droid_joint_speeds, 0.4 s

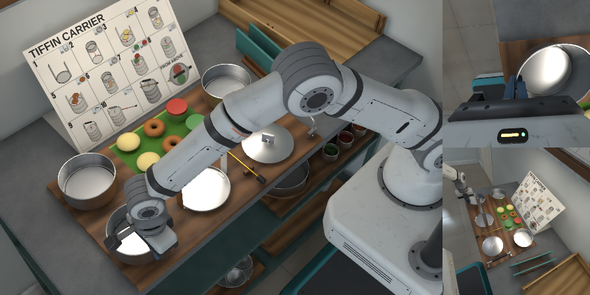R joints -60 47 87 0 46 -29, 361 528 45, 0 0 -100, 100 -2 0, 3. Torso joints 504. Base. Camera -125 806 1105, 44 -43 -79, -70 -71 0

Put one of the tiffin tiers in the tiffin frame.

[0.00, -0.25, -0.04, 0.00, 0.29, 0.00, 1.00, 0.000, 0.000, 0.000, 0.000]
